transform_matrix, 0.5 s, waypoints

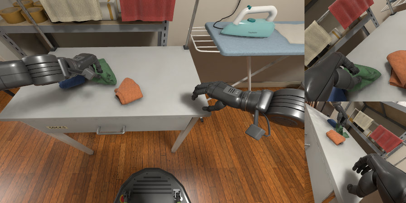R 409 -184 879, 28 27 -92, 65 65 39, 40, tips 15 19 125, 21 74 125, 4 75 125, -13 75 122, -27 77 109. L 554 234 892, 31 -6 -95, -93 18 -32, 3, tips 17 -35 125, 23 -53 126, 7 -53 127, -12 -47 122, -28 -49 109. Base. Head 0 46. Camera 152 0 1254, 57 0 -82, 0 -100 0
right matrix: -0.709 0.648 0.277 0.409 0.705 0.654 0.274 -0.184 -0.003 0.390 -0.921 0.879; gripper: 0.040; thumb: 0.015 0.019 0.125; index: 0.021 0.074 0.125; middle: 0.004 0.075 0.125; ring: -0.013 0.075 0.122; little: -0.027 0.077 0.109
left matrix: -0.193 -0.930 0.313 0.554 -0.981 0.182 -0.062 0.234 0.000 -0.319 -0.948 0.892; gripper: 0.003; thumb: 0.017 -0.035 0.125; index: 0.023 -0.053 0.126; middle: 0.007 -0.053 0.127; ring: -0.012 -0.047 0.122; little: -0.028 -0.049 0.109
base: 0.000 0.000 0.000
head: -0.001 0.797

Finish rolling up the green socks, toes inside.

right matrix: -0.709 0.648 0.277 0.409 0.705 0.654 0.275 -0.184 -0.003 0.390 -0.921 0.878; thumb: 0.015 0.020 0.124; index: 0.021 0.075 0.125; ring: -0.012 0.075 0.121
left matrix: -0.324 -0.867 0.379 0.522 -0.946 0.296 -0.133 0.242 0.003 -0.401 -0.916 0.864; gripper: 0.000; thumb: 0.020 -0.074 0.106; index: 0.019 -0.030 0.115; middle: 0.005 -0.040 0.120; ring: -0.012 -0.048 0.121
